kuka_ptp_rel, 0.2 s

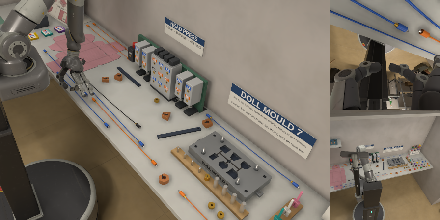R joints -13 45 20 132 -42 39 112, 276 123 69, -33 -26 -91, 50 -86 7, 18, tips 0 -22 158, 30 124 157, 0 20 160, -30 124 157. Torso joints 866. Base. Camera -28 -1224 1107, 42 62 -66, 86 -51 6

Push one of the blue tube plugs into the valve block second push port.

PTP_REL {A1 2.95, A2 0.26, A3 3.41, A4 1.10, A5 -9.78, A6 1.85, A7 -3.41}
SET_torso({t1 -0.9})
